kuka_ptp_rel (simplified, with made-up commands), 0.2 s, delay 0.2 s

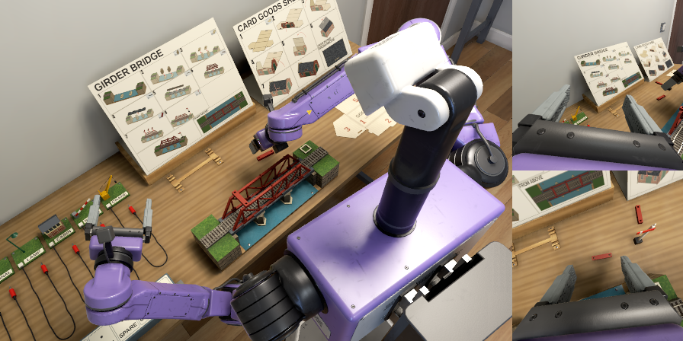R joints 115 21 65 112 48 82 75, 513 -30 115, 54 -4 -84, -7 -100 0, 80. L joints 21 0 -125 138 22 129 -101, 428 382 283, 90 -43 -9, -43 -83 -36, 94. Torso joints 738. Base. Camera -117 315 964, 53 -25 -81, -53 -84 -9

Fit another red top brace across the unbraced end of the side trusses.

R: PTP_REL {A1 -0.35, A2 -0.03, A3 -0.23, A4 -0.17, A5 -0.29, A6 -0.34, A7 0.23}
L: PTP_REL {A1 -0.01, A2 -0.02, A3 -0.02, A4 0.08, A5 -0.01, A6 0.01, A7 0.03}
